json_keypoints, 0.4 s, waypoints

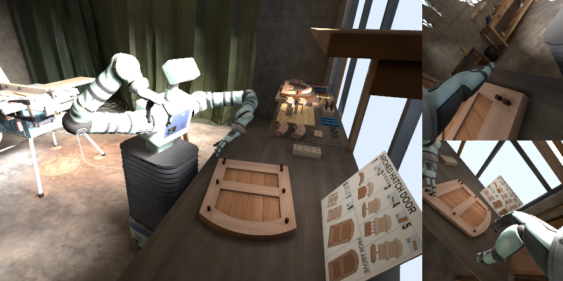R 401 -386 346, 0 0 -100, 96 29 0, 59, tips 12 3 104, 18 75 105, 3 75 105. L 460 -13 78, -1 -13 -99, 14 98 -13, 26, tips 56 -80 66, 22 -116 87, 4 -122 93. Base. Camera 968 -934 641, -49 76 -43, 84 55 1
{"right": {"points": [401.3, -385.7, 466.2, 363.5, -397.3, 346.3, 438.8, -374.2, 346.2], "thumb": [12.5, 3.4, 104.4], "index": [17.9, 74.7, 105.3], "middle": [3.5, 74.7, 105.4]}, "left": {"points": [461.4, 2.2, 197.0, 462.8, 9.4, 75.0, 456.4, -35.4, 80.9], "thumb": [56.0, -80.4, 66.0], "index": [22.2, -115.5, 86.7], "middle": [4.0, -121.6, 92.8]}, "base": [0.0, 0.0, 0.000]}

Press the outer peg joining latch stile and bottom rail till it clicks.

{"right": {"points": [401.6, -385.9, 466.0, 363.7, -397.9, 346.2, 438.4, -374.8, 345.8], "thumb": [12.6, 2.9, 104.3], "index": [17.8, 74.6, 105.3]}, "left": {"points": [461.4, 2.0, 197.2, 461.0, -3.4, 76.9, 458.2, -23.0, 79.5], "thumb": [40.2, -60.9, 74.3], "index": [13.8, -59.1, 107.2], "middle": [3.9, -52.3, 90.7]}, "base": [0.0, 0.1, 0.000]}
